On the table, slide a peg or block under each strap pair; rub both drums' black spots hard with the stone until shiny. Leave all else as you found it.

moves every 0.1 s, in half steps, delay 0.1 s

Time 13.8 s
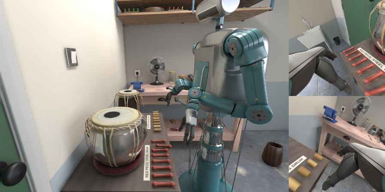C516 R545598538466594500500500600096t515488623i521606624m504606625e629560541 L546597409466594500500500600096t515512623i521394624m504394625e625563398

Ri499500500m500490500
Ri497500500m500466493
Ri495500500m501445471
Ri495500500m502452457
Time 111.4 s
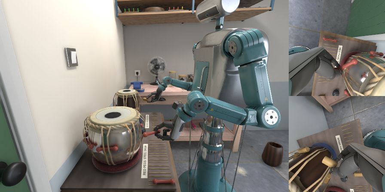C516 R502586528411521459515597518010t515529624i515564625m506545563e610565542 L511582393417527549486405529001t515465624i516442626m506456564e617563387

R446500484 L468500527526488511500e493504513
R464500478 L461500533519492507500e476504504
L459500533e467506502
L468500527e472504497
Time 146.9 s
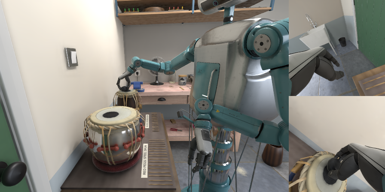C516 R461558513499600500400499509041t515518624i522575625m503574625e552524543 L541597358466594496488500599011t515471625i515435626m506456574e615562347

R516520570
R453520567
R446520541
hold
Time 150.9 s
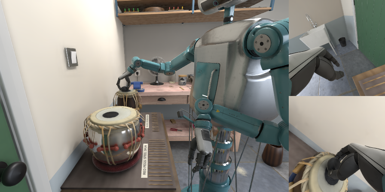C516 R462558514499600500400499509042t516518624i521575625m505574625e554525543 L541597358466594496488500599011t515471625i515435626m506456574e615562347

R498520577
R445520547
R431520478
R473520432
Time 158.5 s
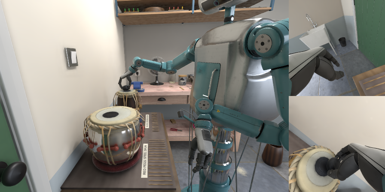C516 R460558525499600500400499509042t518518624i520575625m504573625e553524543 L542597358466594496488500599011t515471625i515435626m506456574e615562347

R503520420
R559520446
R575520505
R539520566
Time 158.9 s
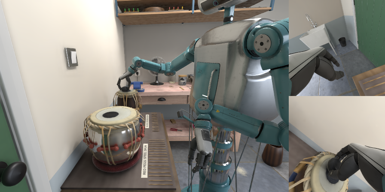C516 R464558514499600501400499509042t514518624i521575625m504575625e555525544 L541597358466594496488500599011t515471625i515435626m506456574e615562347

R477520570
R428520519
R443520459
R506520423
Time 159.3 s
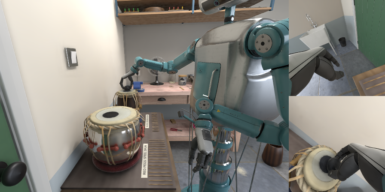C516 R458558522499600500400499509042t514518624i521575625m504574625e550526540 L542597358466594496488500599011t515471625i515435626m506456574e615562347

R559520452
R577520523
R534520567
R462520565
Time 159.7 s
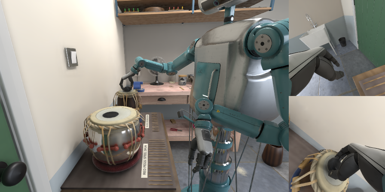C516 R467558518499600501400499509042t515518624i521575625m504575625e558523546 L542597358466594496488500599011t515471625i515435626m506456574e615562347

R430520514
R451522445
R509520426
R571520465
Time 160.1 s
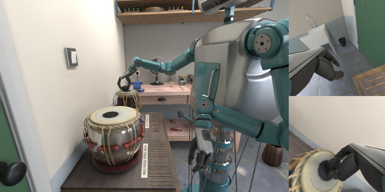C516 R458558519499600500400499509042t514518624i520575625m504575625e550526540 L541597358466594496488500599011t515471625i515435626m506456574e615562347

R572520525
R519520574
R460520560
R427522500
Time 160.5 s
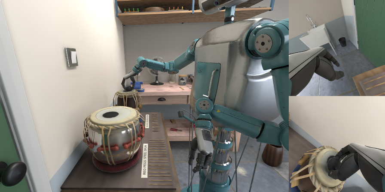C516 R467558520499600500400499509042t515518624i521575625m504574625e557524546 L542597358466594496488500599011t515471625i515435626m506456574e615562347

R455520444
R526520426
R570520469
R567520543
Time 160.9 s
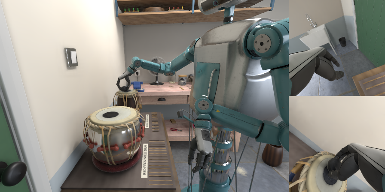C516 R462558513499600500400499509042t514518624i521575625m504575625e553527542 L541597358466594496488500599011t515471625i515435626m506456574e615562347

R515520572
R448520553
R429520494
R468520432
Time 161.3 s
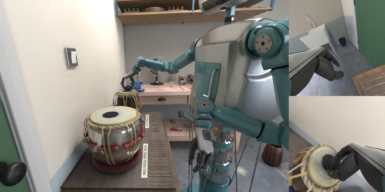C516 R461558523499600500400499509042t515518624i521575625m504574625e551525542 L542597358466594496488500599011t515471625i515435626m506456574e615562347

R528520432
R577520485
R563520543
R499520575
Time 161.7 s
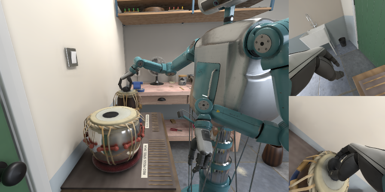C516 R466558516499600500400498509042t514518624i521575625m504575625e557525545 L541597358466594496488500599011t515471625i515435626m506456574e615562347

R445520547t503541486m500485495
R431520478
R472520434
R544520436
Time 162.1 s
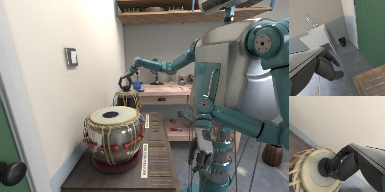C516 R457558519499600500400499509042t512518624i521574625m504575625e549527539 L542597358466594496488500599011t515471625i515435626m506456574e615562347

R576520486
R556520556
R495520573
R434520537
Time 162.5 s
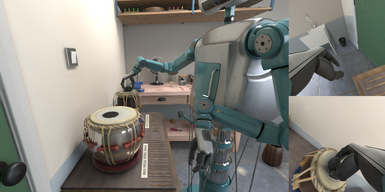C516 R467558518499600500400499509042t512518624i521574625m504575625e557525545 L542597358466594496488500599011t515471625i515435626m506456574e615562347

R433520474
R486520426
R546520441t509541486i499474492m501485496
R580520505
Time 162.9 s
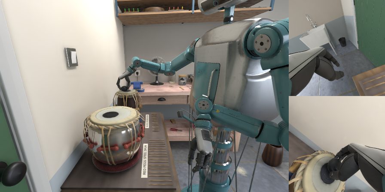C516 R459558515499600500400499509042t510518624i521574625m504575625e551527540 L541597358466594496488500599011t515471625i515435626m506456574e615562347

R551518558
R479520571
R442520555
R459520527
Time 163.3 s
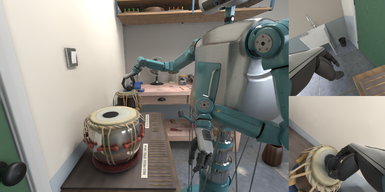C516 R463558524499600500400499509042t516517624i520574625m504573625e554524544 L542597358466594496488500599011t515471625i515435626m506456574e615562347

hold
R500520504
hold
R498520495t503542485i500474492m500487496
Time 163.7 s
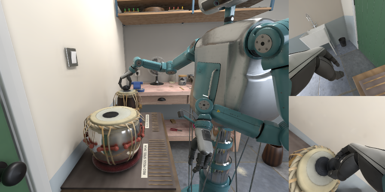C516 R460558525499600500400499509042t516517624i520574625m504573625e553524543 L542597358466594496488500599011t515471625i515435626m506456574e615562347

R489520457
R486520420
R530520428
R575520471
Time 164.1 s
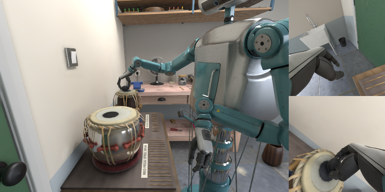C516 R458558516499600500400499509042t512518624i521574625m503575625e550527540 L542597358466594496488500599011t515471625i515435626m506456574e615562347

R562520539
R510520579
R449520549
R423520488
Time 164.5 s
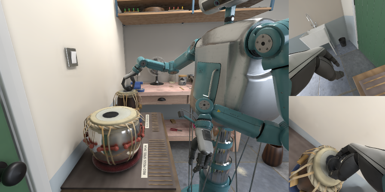C516 R466558521499600500400499509042t514518624i521574625m504574625e557524545 L542597358466594496488500599011t515471625i515435626m506456574e615562347

R471520435
R536520428
R573520488
R563520552
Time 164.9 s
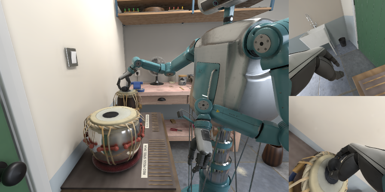C516 R462558513499600500400499509042t512518624i521575625m503575625e554527542 L541597358466594496488500599011t515471625i515435626m506456574e615562347

R499518570
R438520545
R436520477
R477520425
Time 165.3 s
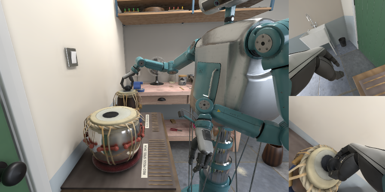C516 R460558523499600500400499509042t513518624i521574625m503574625e551526541 L542597358466594496488500599011t515471625i515435626m506456574e615562347

R542520441
R581520495
R548520553t508540486i499473492m501484496
R488520577
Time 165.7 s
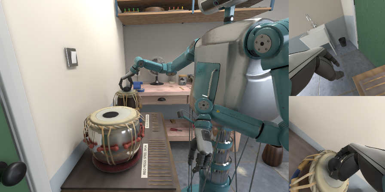C516 R467558516499600500400499509042t513518624i521575625m503575625e557525545 L542597358466594496488500599011t515471625i515435626m506456574e615562347

R440520535
R433520468
R488520431
R553520439
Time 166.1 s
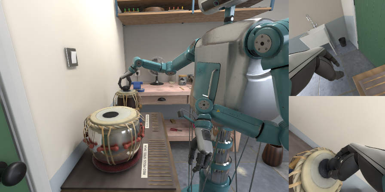C516 R457558519499600500400499509042t514518624i521575625m503574625e549527539 L542597358466594496488500599011t515471625i515435626m506456574e615562347

R573520505
R548520565
R480520567
R429520528t502541486m501486495
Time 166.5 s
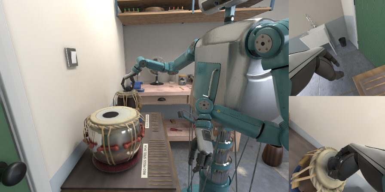C516 R467558519499600500400499509042t516518624i521575625m503574625e558524545 L542597358466594496488500599011t515471625i515435626m506456574e615562347

R444520461
R496520421
R557520453
R580520514
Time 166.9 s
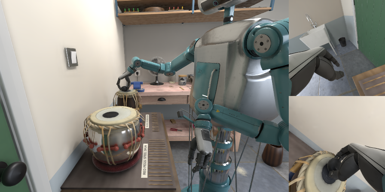C516 R459558516499600500400499509042t512518624i521574625m503575625e549527539 L541597358466594496488500599011t515471625i515435626m506456574e615562347

R533518564
R468520571
R434520515
R443520448
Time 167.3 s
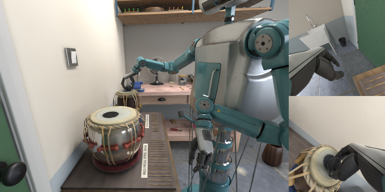C516 R464558523499600500400499509042t513518624i521574625m504574625e556524545 L542597358466594496488500599011t515471625i515435626m506456574e615562347

R506520429
R569520456t509541486
R570520523
R530520574
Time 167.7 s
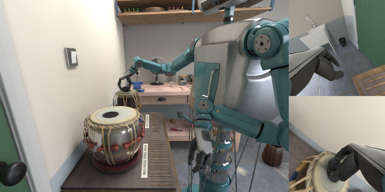C516 R465558514499600500400499509042t512518624i521574625m504575625e556526544 L541597358466594496488500599011t515471625i515435626m506456574e615562347

R462522560
R424522507
R456520447
R518520421
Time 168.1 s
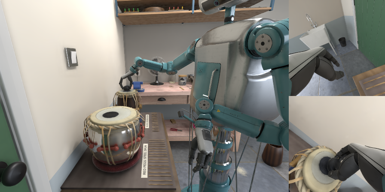C516 R458558521500600500400500509042t513518624i521574625m504574625e549527540 L542597358466594496488500599011t515471625i515435626m506456574e615562347

R567520470
R574520535
R516520570
R453520567
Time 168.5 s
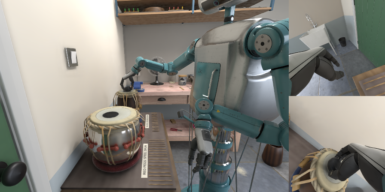C516 R467558517499600500400499509042t514518624i521574625m504574625e557525544 L542597358466594496488500599011t515471625i515435626m506456574e615562347

R446520541
R475520516
hold
hold
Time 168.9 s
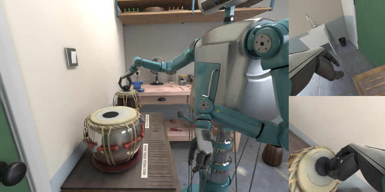C516 R460558525500600500400500509042t515517624i521574625m504573625e553525543 L542597358466594496488500599011t515471625i515435626m506456574e615562347

hold
R493520478
R480520435
R503520420
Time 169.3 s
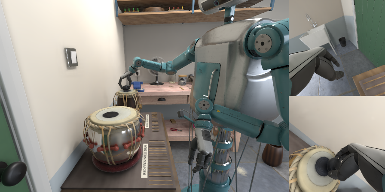C516 R459558523499600500400499509042t513518624i521574625m503574625e550526540 L542597358466594496488500599011t515471625i515435626m506456574e615562347

R559520446
R575520505
R539520566
R477520570
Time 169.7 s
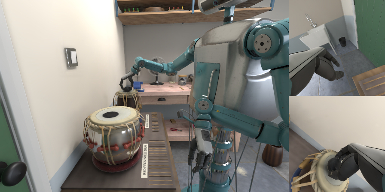C516 R466558515499600500400499509042t514518624i521574625m504574625e555526543 L541597358466594496488500599011t515471625i515435626m506456574e615562347

R428520519
R443520459t503542485m502487496
R506520423
R559520452
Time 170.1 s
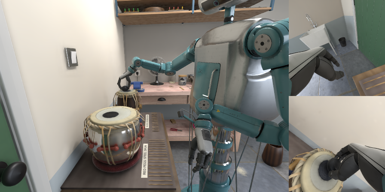C516 R458558518499600500400499509042t512518624i521574625m504575625e550527539 L541597358466594496488500599011t515471625i515435626m506456574e615562347

R577520523
R534518567
R460520564
R428520513t508541486m500485496
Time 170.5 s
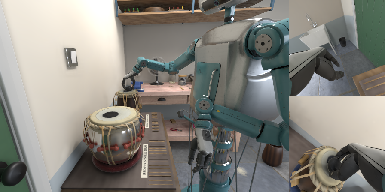C516 R466558521499600500400499509042t512518624i522574625m505575625e556525544 L542597358466594496488500599011t515471625i515435626m506456574e615562347

R451520443
R511520427
R571520465
R571520527
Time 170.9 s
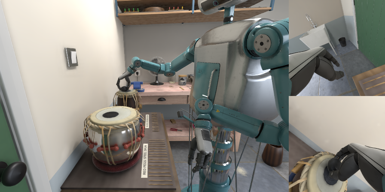C516 R459558515499600500400499509042t512518624i521574625m505575625e549528539 L541597358466594496488500599011t515471625i515435626m506456574e615562347

R519520574
R460520560
R428520498
R455520444
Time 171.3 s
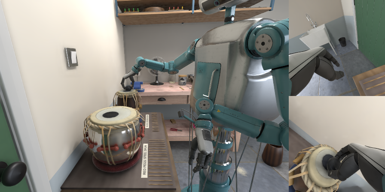C516 R462558523499600500400499509042t515518624i521574625m505574625e552526541 L542597358466594496488500599011t515471625i515435626m506456574e615562347

R525520428
R570520469
R568520541
R515520572
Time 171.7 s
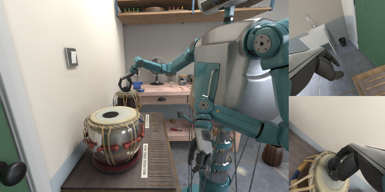C516 R465558515499600500400499509042t514518624i521575625m504574625e557526544 L542597358466594496488500599011t515471625i515435626m506456574e615562347

R446520552
R429520494
R468520432
R528520432
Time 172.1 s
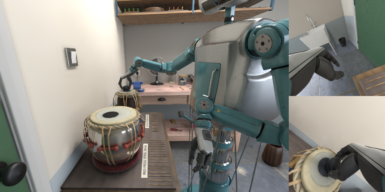C516 R459558522499600500400499509042t514518624i521574625m504574625e551526541 L542597358466594496488500599011t515471625i515435626m506456574e615562347

R577520485
R563520543
R499518575
R447520548
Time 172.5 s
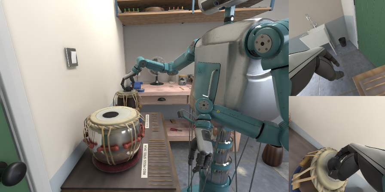C516 R467558519499600500400499509042t515518624i521574625m504574625e557525545 L542597358466594496488500599011t515471625i515435626m506456574e615562347

R431520478
R472520434
R542520435
R575520488
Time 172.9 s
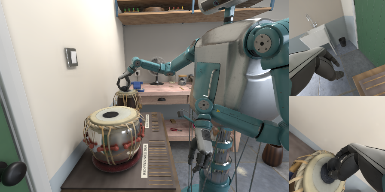C516 R459558515499600500400499509042t514518624i521574625m504574625e551528540 L541597358466594496488500599011t515471625i515435626m506456574e615562347

R555520558
R495520573
R434520537
R433520474
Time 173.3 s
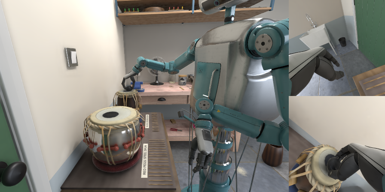C516 R464558523499600500400499509042t515517624i521574625m504574625e554525543 L542597358466594496488500599011t515471625i515435626m506456574e615562347

R486520424
R546520441
R580520505
R551520558
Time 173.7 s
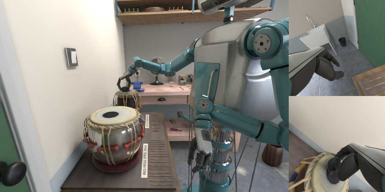C516 R463558514499600500400499509042t514518624i521575625m504574625e555527543 L541597358466594496488500599011t515471625i515435626m506456574e615562347

R479520571
R442520555
R459520527
R489520511
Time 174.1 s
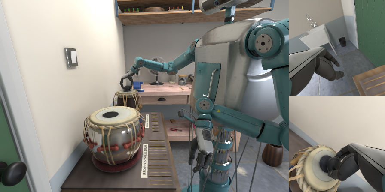C516 R460558525499600500400499509042t516518624i521574625m504574625e553525543 L542597358466594496488500599011t515471625i515435626m506456574e615562347

hold
hold
R499506480501496498500
R498492454501490498500
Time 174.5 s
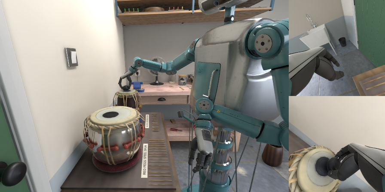C516 R460558525499600500400499509042t516518624i521574625m504574625e553525543 L542597358466594496488500599011t515471625i515435626m506456574e615562347

R497486419501484498500
R496482398500482500500t504542485
R494484386500482500500
R494488386500484500500
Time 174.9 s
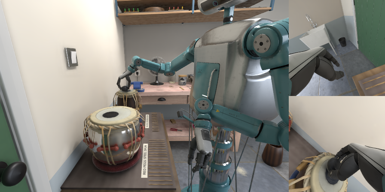C516 R459556511500600501400500499042t515518624i521574625m504574625e548527539 L541597358466594496488500599011t515471625i515435626m506456574e615562347

R492492388498486499500
R494494386498486499500
R494496386499488502500
R494496386499488502500
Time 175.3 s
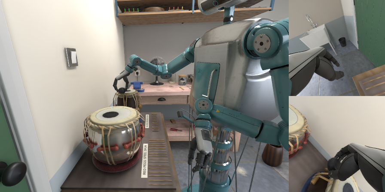C516 R458555484501600500401501487042t514518624i521574625m504574625e537532525 L541597358466594496488500599011t515471625i515435626m506456574e615562347

R494498388500488500500
R494500388500488500500
R494500386500488500500
R494500386498488499500
